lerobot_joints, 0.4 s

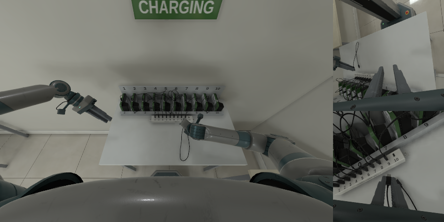R joints 32 39 -79 123 6 -80 -62, 493 -134 73, 55 8 -83, -48 -79 -39, 15. L joints 76 73 -101 105 117 -62 15, 457 353 219, -15 -55 -82, 0 83 -55, 28. Torso joints 912. Base. Head 0 56. Camera 126 1 805, 56 0 -83, 0 -100 0
{"right_j1.pos": 32.3, "right_j2.pos": 38.6, "right_j3.pos": -78.8, "right_j4.pos": 122.8, "right_j5.pos": 6.4, "right_j6.pos": -80.3, "right_j7.pos": -61.9, "right_grip.pos": 12, "left_j1.pos": 76.2, "left_j2.pos": 73.3, "left_j3.pos": -100.6, "left_j4.pos": 105.0, "left_j5.pos": 117.0, "left_j6.pos": -61.6, "left_j7.pos": 15.1, "left_grip.pos": 22, "t1.pos": 912.1, "forward.pos": 0.0, "left.pos": 0.0, "turn_left.pos": 0.0, "pan.pos": -0.1, "tilt.pos": 56.0}

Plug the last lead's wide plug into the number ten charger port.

{"right_j1.pos": 33.6, "right_j2.pos": 48.8, "right_j3.pos": -67.2, "right_j4.pos": 118.1, "right_j5.pos": 37.5, "right_j6.pos": -57.4, "right_j7.pos": -56.2, "right_grip.pos": 0, "left_j1.pos": 76.2, "left_j2.pos": 73.3, "left_j3.pos": -100.6, "left_j4.pos": 105.0, "left_j5.pos": 117.0, "left_j6.pos": -61.6, "left_j7.pos": 15.1, "left_grip.pos": 22, "t1.pos": 912.1, "forward.pos": 0.0, "left.pos": 0.0, "turn_left.pos": 0.0, "pan.pos": -0.1, "tilt.pos": 55.9}
